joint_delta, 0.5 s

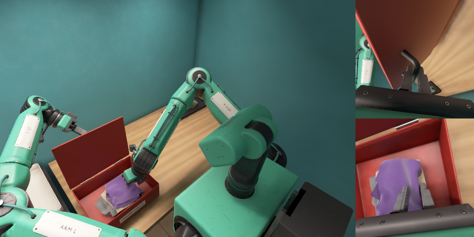R joints 119 0 -114 114 81 -57 120, 459 120 62, 38 16 -91, 0 -98 -18, 25. L joints 108 38 -97 68 -29 102 -38, 615 189 268, -48 -58 -66, 81 0 -59, 10. Torso joints 543. Base. Camera -63 374 841, 56 -56 -61, -69 -72 3

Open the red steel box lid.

R543534524515583461432503 L499501499503498497500499 B500500500
